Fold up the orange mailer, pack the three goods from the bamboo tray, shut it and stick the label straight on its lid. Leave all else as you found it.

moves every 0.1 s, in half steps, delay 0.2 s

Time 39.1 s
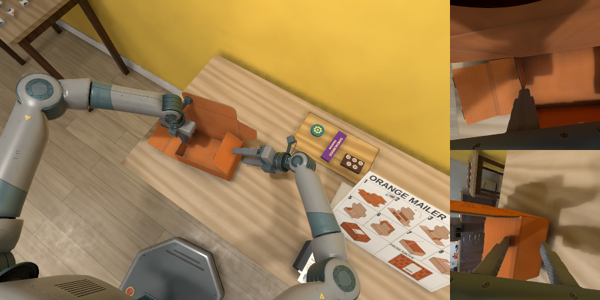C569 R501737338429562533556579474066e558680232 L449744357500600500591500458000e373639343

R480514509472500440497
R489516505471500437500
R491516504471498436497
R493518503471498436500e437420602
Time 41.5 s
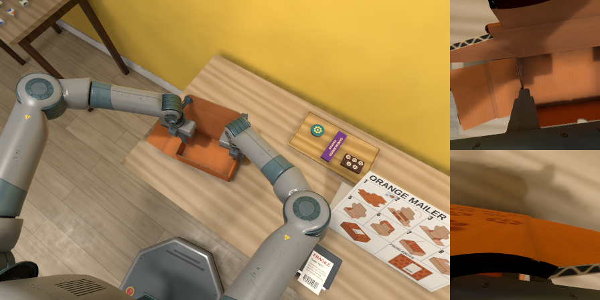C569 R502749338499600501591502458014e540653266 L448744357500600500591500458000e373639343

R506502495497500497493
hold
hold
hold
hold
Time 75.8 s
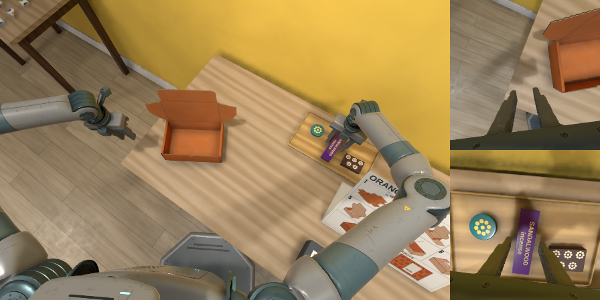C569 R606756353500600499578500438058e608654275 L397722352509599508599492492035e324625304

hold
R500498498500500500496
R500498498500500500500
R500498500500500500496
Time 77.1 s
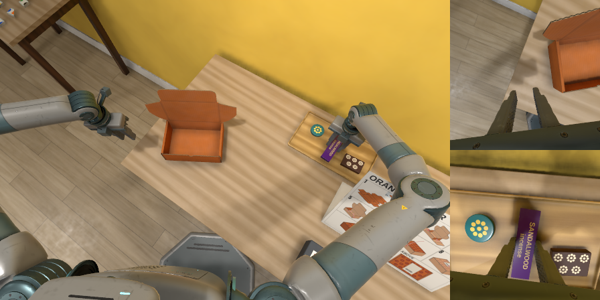C569 R606758353500600500578500438039e607655275 L397722352509599508599492492035e324625304

R488394499500498500500e511446487
R454374495500482500500
R413386492500464500500
R371420489500446500500
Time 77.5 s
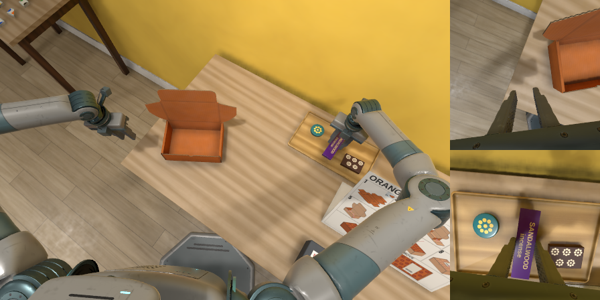C569 R604746353500600500579500439039e609649273 L397722352509599508599492492035e324625304

R347450489500436500500
R333470488500430500500e477484540 Le504500504
R331480486498430500500e468488552
R329480486498430500500e458486563
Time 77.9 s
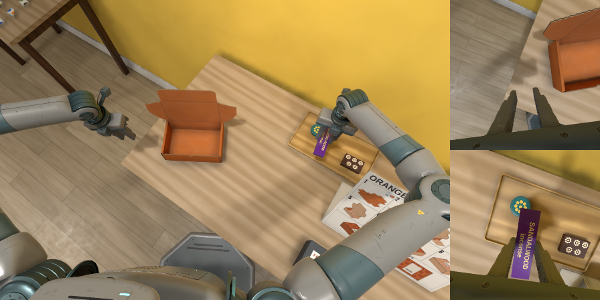C569 R581735352500600500595500468039e609644274 L397722352509599508599492492035e324625304

R329480486498430502500e454486565
R327480486500428502500
R329480486500428502500
R329480486500428502500
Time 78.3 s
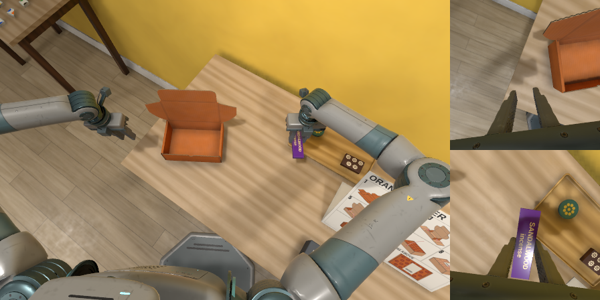C569 R554733350501600500600499507039e602642284 L397722352509599508599492492035e324624304

R329482486500430502500e420494586
R329482486500430500500e410492589
R329484488500430500500e400490589
R329488492500428500500e388494590
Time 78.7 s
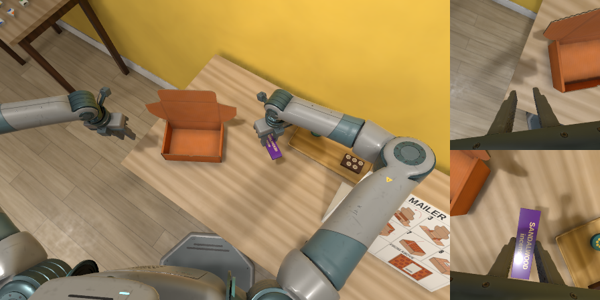C569 R526730348500600500589500546039e590640297 L397722352509599508599492492035e324624304

R327494496500428502500e378500587
R328502504500428502500e370508583
R330510508500430502500e359516578
R330514512500430502500e355522570
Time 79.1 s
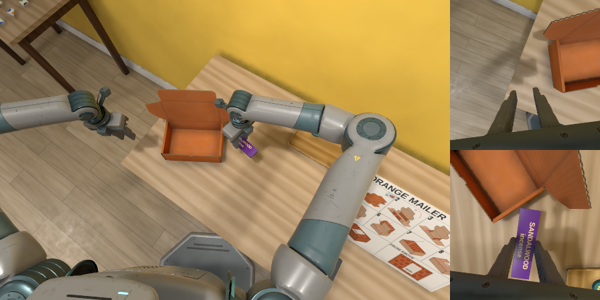C569 R498729348501600500563500577039e571640311 L397722352509599508599492492035e324624304

R330518512500430502500e346524563
R330516512500430502500
R338514511502432502500
R384512506502452502500
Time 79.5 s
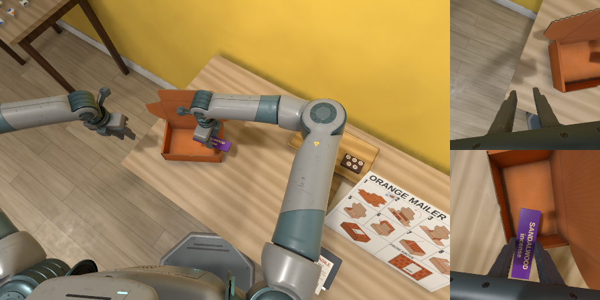C569 R470731351501600499528501596039e547642322 L397722352509599508599492492035e324624304

hold
R480500499502490502500
hold
hold
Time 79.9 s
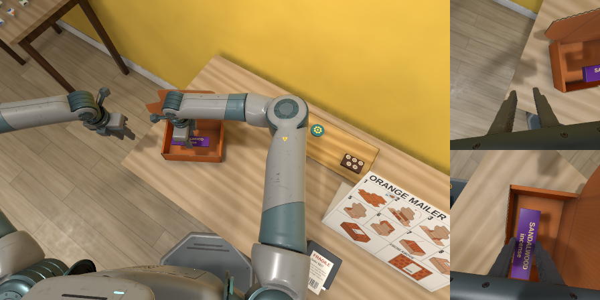C569 R455733352500600500507500600039e534645325 L396722352509599508599491492035e324624304

hold
R502542500
R504584500
R506620500
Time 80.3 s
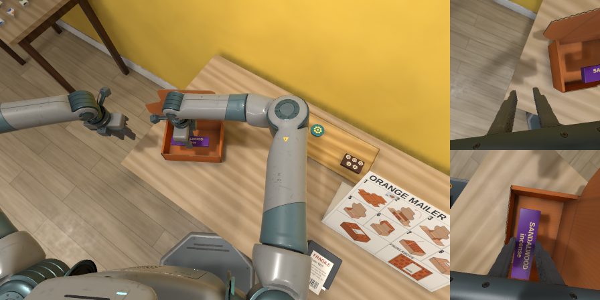C569 R455734352500600500507500600039e534646325 L396722352509599508599491492035e324624304

R506626500e482580495
R504602498
R502568498
R502534498
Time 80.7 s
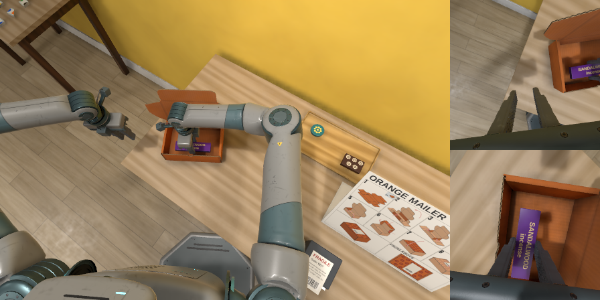C569 R456755352500600500507500600039e531658325 L397722353509599508599492492035e324624304

hold
hold
R502500498500502500512
hold
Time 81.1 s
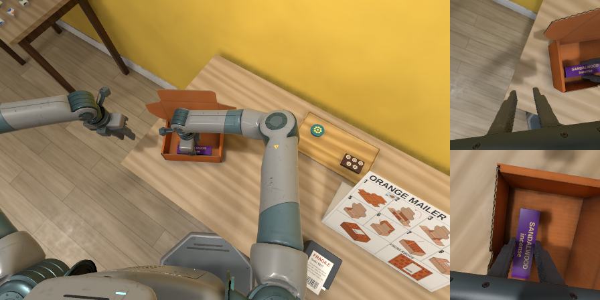C569 R456758352500600500507500600039e531661324 L396722352509599508599491492035e324624304

hold
hold
R502490498
R502452498
R502410498
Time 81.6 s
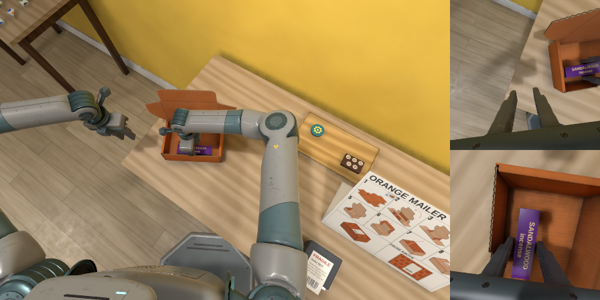C569 R456758352500600500508500600051e531661324 L397722352509599508599491492035e324624304

R504366500e515416507
R514350497500502500500
R550364492500514500500
R593396487500530502504
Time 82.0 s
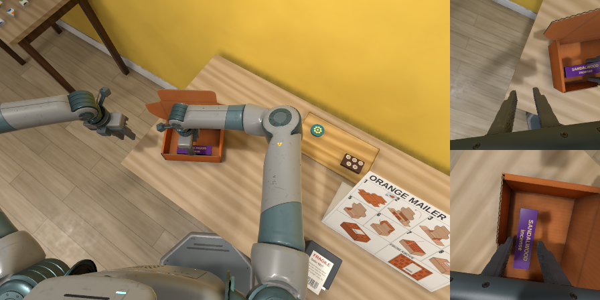C569 R456744352500600500508500600051e534650325 L397722352509599508599491492035e324624304

R635438484500544504500
R657470485500550506500e651476449
R669490482500554504500
R671498484500556504504
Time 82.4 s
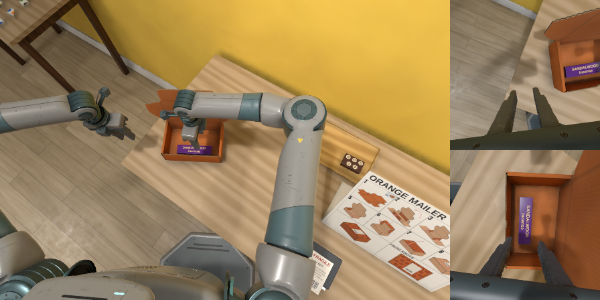C569 R470728351499600501524499597055e553641320 L396722352509599508599491492035e324624304

R670500490500556504500
R670506498502556504503
R671510512502556504500e614508418
R670514526504556502500e599504421
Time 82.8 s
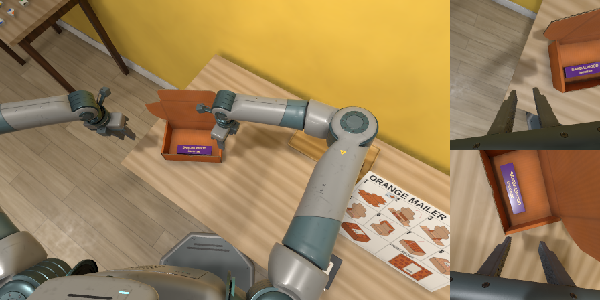C569 R498728349496600503553500585062e577641308 L397722352509599508599491492035e323624304

R669516538504556502500
R668518544504556500504
R666516546504556502500
R666516546504556502500e550514444
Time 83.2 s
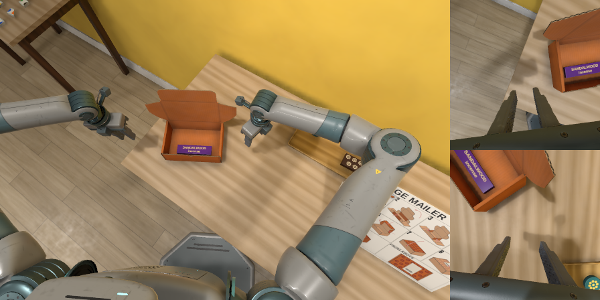C569 R526730353496600506577499564066e593642295 L397722352509599508599492492035e324624304

R668518546506556502500e541510453
R668518546506556500505
R666516546506556500500
R666516546506556500500
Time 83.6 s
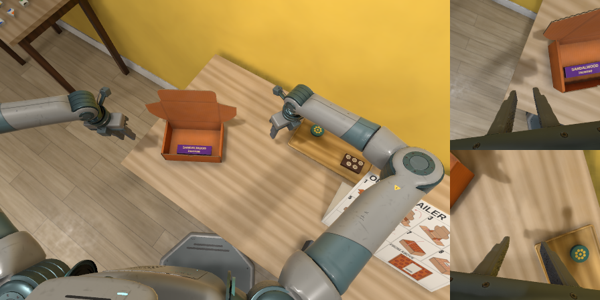C569 R552733361497600509593500537071e601644285 L397722352509599508599492492035e324624304

R666516546506558502500
R657516543506554502500e502518498
R614510530504538500500e496512504
R563504516504522498503e495502508
